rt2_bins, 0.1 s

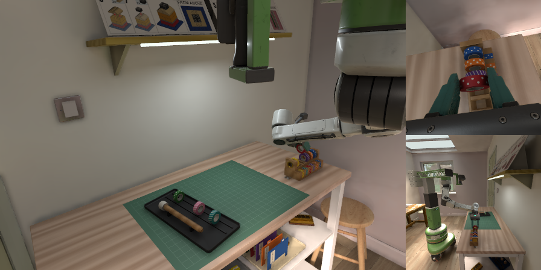R 932 -260 128, 32 -64 -70, -90 -44 -1, 45. Base. Camera -29 368 582, 93 -17 -33, -20 -98 -5

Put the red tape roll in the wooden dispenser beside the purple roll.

0 127 128 120 127 130 128 146 128 128 128
